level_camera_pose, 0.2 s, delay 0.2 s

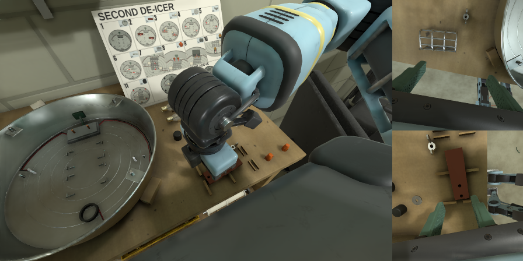R 29 345 170, 10 99 8, 54 2 -84, 48. L -465 264 -58, 1 100 0, 90 -1 43, 110. Base. Head -26 52. Camera 413, 0 78 62, 100 0 0
R507586293510599508554502416048 L384566235501600500590499543110 B500500500 E500500

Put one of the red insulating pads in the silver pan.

R510589292511599508550501413048
